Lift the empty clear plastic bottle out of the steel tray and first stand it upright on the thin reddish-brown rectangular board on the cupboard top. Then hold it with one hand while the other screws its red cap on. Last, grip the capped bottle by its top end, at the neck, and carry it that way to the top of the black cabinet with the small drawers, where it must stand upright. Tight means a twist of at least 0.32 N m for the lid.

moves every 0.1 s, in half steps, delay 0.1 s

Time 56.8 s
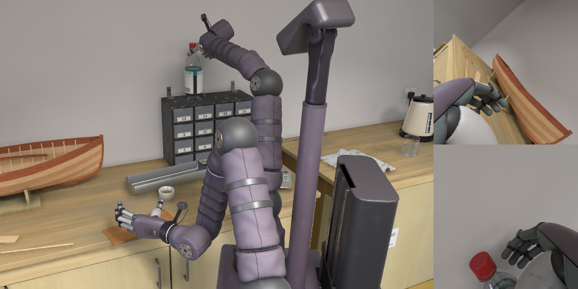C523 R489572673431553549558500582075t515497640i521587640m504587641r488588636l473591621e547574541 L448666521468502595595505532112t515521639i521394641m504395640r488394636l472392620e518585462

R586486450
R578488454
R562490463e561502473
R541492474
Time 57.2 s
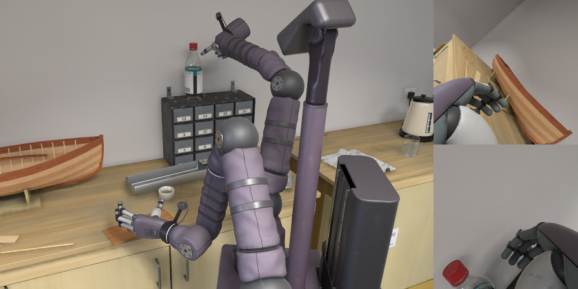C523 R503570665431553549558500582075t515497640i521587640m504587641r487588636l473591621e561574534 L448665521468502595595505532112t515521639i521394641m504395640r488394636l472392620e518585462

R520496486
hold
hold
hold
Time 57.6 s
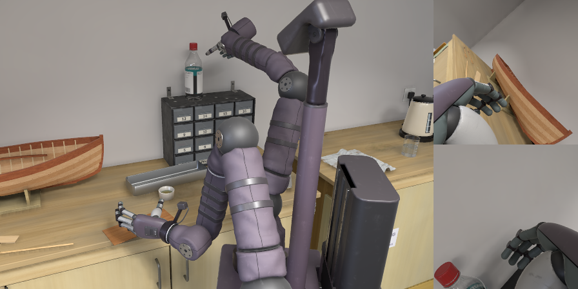C523 R505570664431553549558500582075t515497640i521587640m504587641r487588636l473591621e564574533 L448666521468502595595505532112t515521639i521394641m504395640r488394636l472392620e518585462

hold
hold
hold
hold
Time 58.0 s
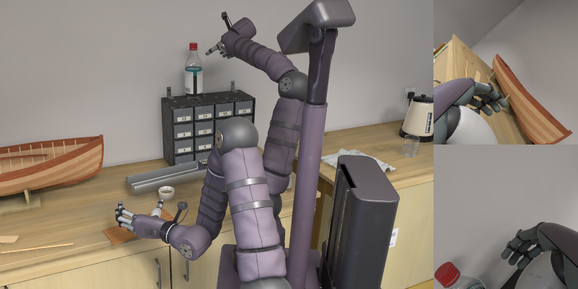C523 R505570664431553549558500582075t515497640i521587640m504587641r487588636l473591621e564574533 L448665521468502595595505532112t515521639i521394641m504395640r488394636l472392620e518585462

hold
hold
hold
hold
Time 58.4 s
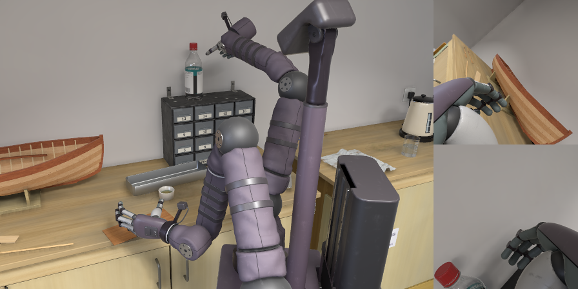C523 R505570664431553549558500582075t515497640i521587640m504587641r487588636l473591621e564574533 L448665521468502595595505532112t515521639i521394641m504395640r488394636l472392620e518585462

done
